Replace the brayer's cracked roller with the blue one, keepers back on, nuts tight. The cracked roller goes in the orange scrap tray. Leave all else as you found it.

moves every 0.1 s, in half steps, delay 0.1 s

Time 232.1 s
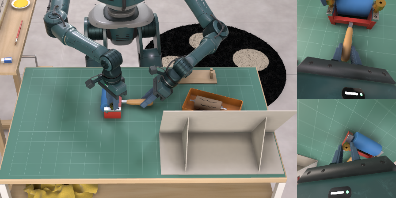C544 R472824575500600500454500589023e421771629 L500837592433573487501518598025e575803664

R500500500498608499500
R500500500498608499500
R500500500500610500500
R500500500499608502500
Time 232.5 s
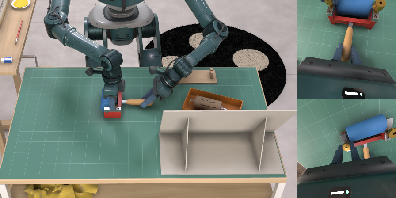C544 R472824575500600500522500598023e421771629 L500837592433573487501518598025e575803664

R500500500499608502500
R500500500497608501500
R500500500497608501500
R500500500499610502500
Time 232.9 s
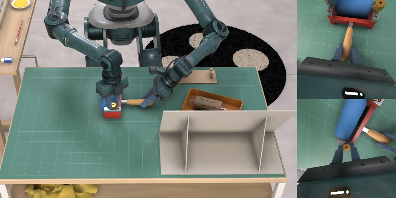C544 R472824575500600500590500544023e421772629 L500837592433573487501518598025e575803664

R500500500500610500500
R500500500500610500500
R500500500499610502500
R502500501499612502500
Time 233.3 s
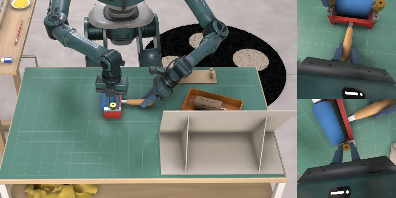C544 R472824575500600501594500466024e421772629 L500837592433573487501518598025e575803664

R502500501500610500500
R500500500500610500500
R500500500500610500500
R500500500498604499500
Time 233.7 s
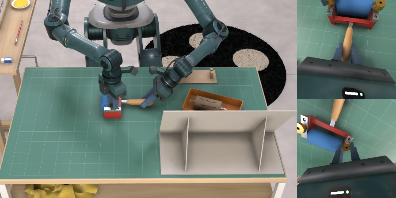C544 R472824576500600501542501409023e421773629 L500837592433573488501518598025e575803664

R500500500498568499500
R500500500500526500500
hold
R500500500500500500500
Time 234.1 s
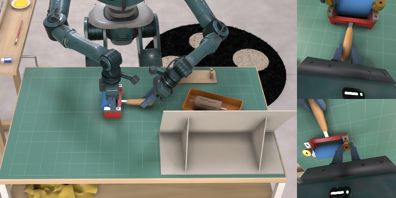C544 R473824576500600500503500400023e421773629 L500837593433573487501518598025e575803664

hold
R500500500500504500500
R500500500500524500500
R500500500500544500500
R500500500500534500500
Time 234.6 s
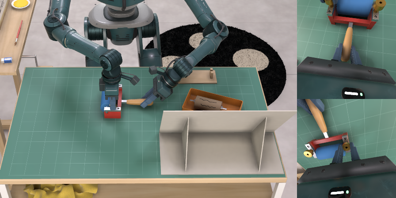C544 R473824576500600500491500400022e421773629 L500837593433573487501518598025e575803664

hold
hold
R500500500500504500512
hold
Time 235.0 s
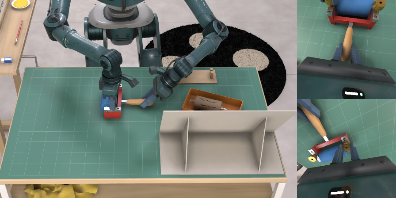C544 R473824576500600500483500402022e421774629 L500837592433573488502518598025e575803664

hold
hold
hold
hold
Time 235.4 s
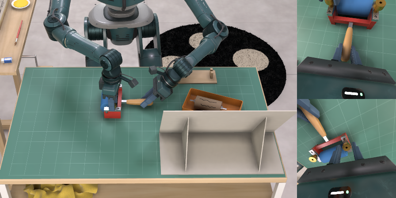C544 R472824576500600500481500402034e421774629 L500837593433573487501518598025e575803664

R500478500
R496456498
R484438496496498500500
R465436492491494500500
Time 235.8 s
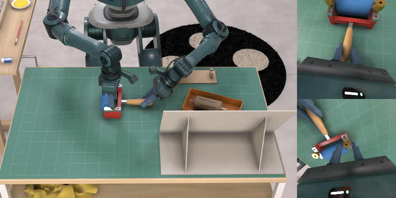C544 R471817575500600499481499402034e419770629 L500837593433573487501518598025e575803664

R441446488484488500500
R419462481477484501500 L497500496
R409472479473484499500 L491500484
R409472479473482499500 L481500469
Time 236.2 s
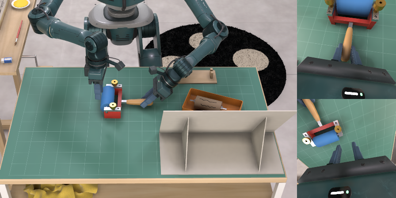C544 R456807572501599483492483402034e402767631 L499837591433573488501518598025e574803663

R411474478475482500500 L471500454500496500500
R419474481477484501500 L465500444
R435480485482488499500 L462498440
R455486491487492499500 L465498444499498502500
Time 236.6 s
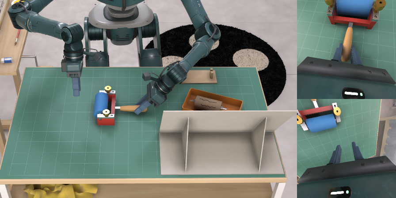C544 R439802569504594467503467406034e385766638 L492837581433573487500518598025e562800655

R477494496 L472498452
R492498498499498502500 L479498463
L488498480499498502500
R500500500500500500500
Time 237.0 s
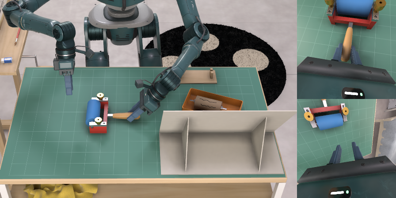C544 R436801568504593464505464407034e382766639 L487837573433573486500518598025e553797650

hold
hold
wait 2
L500498500499498502519
hold
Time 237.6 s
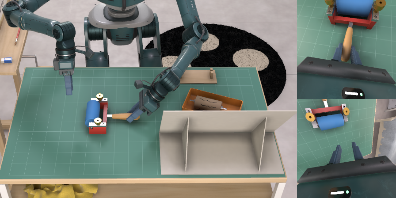C544 R436801568504593464505464407034e382766639 L487837573433573486499518598027e553797650

hold
hold
hold
hold
L500490500
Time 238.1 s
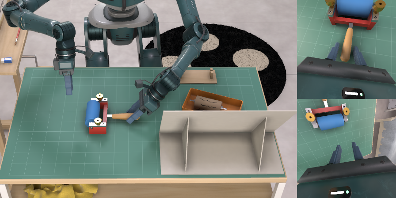C544 R436801568504593464505464407034e382766639 L487837573433573485498519598044e553797651

L500470500
L501444503501500498500
R500500500 L504424509
L506416522499500493500
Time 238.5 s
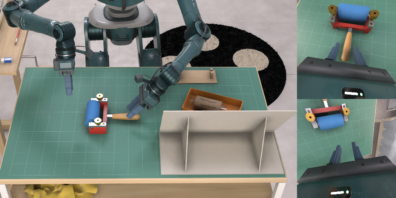C544 R436801568504593464505464407034e382766639 L488826574434573485498518598044e556793650

L512420536502498485500
L515426547502498480500
L517428548502498480500
L515440543501498482500
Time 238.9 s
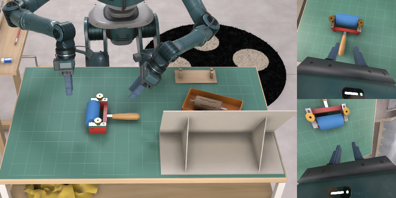C544 R436801568504593464505464407034e382766639 L491810582444581484499518598044e565785650

L511454534502498485500
L506472522
L504488509502500496500
hold
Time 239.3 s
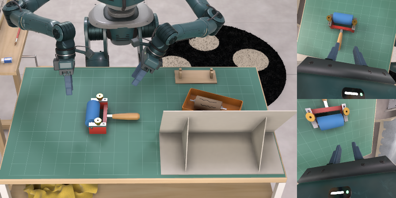C544 R436801568504593464505464407034e382766639 L493803587450585484499518598044e567780650

L498500499500500500500
hold
hold
hold
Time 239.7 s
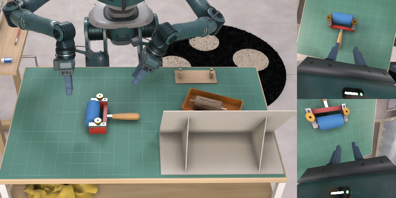C544 R436801568504593464505464407034e382766639 L493803587450585484499518598044e567780650

hold
hold
hold
hold
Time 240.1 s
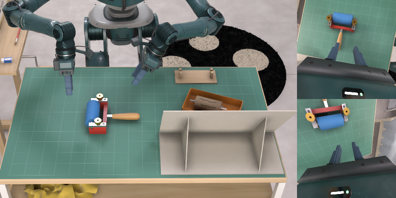C544 R436801568504593464505464407034e382766639 L493803587450585484499518598044e567780650

hold
